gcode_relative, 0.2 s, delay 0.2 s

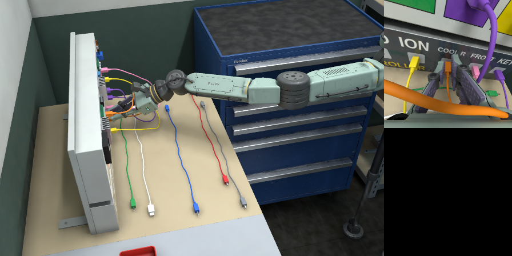R 1129 45 68, 89 10 -45, 23 -94 24, 12. Base. Camera 814 1185 914, 4 -78 -62, -100 -3 -3

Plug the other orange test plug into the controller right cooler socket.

G91 G1 X-0.3 Y0.0 Z-0.1 A0.4 B0.2 C0.0 S30.0
M100 (base) -0.3 0.0 0.0
